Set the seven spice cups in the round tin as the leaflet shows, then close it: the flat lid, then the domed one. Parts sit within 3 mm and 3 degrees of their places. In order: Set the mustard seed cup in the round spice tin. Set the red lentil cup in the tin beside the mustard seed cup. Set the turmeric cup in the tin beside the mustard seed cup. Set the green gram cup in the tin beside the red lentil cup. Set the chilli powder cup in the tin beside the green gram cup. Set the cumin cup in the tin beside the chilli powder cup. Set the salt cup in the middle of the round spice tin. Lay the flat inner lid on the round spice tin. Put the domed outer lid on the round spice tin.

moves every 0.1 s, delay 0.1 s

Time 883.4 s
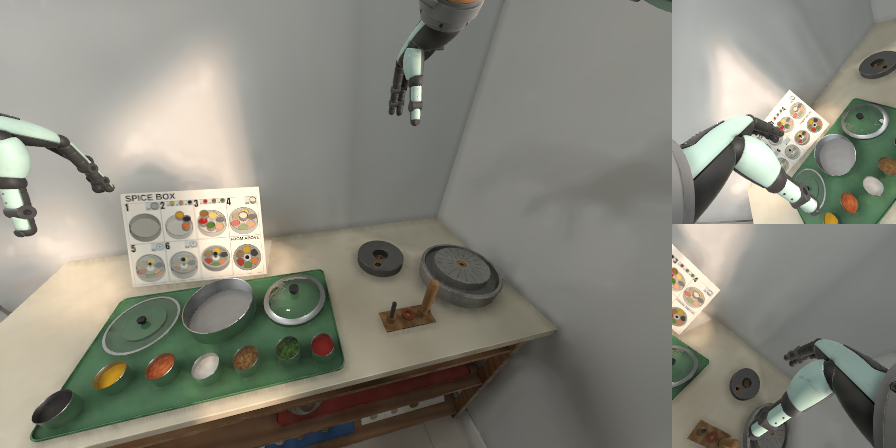C534 R528517346500600500493500600081t513490603i518589604m503590605e584501280 L422536308500600500507500400081t513510603i518411604m503410605e391505218 E496528

hold
hold
E501500
E514505
E541516
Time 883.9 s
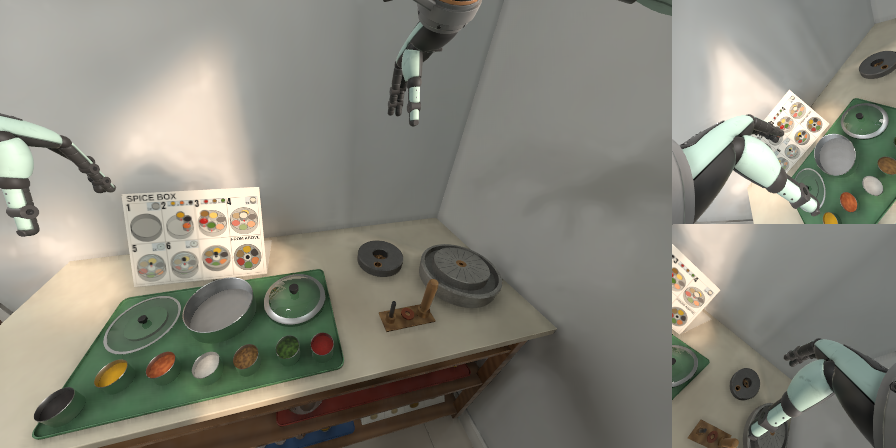C535 R529517347500600500495500600081t513490603i518589604m503590605e584501279 L423537309500600500505500400081t513510603i518411604m503410605e391505220 E497528

E574529
E599539
E608542
E597538
E569527
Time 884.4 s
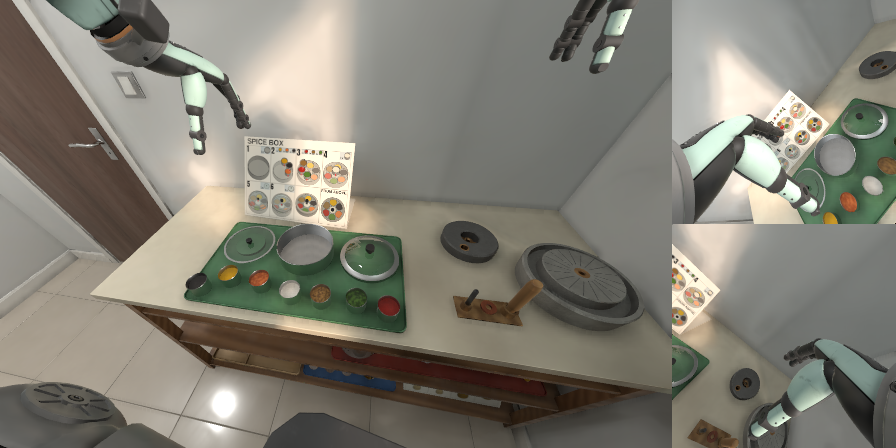C545 R581513321500600500541500591081t513490603i518589604m503590605e599497236 L470532336500600500459500409081t513510603i518411604m503410605e400501273 E524539

hold
hold
hold
hold
hold
hold
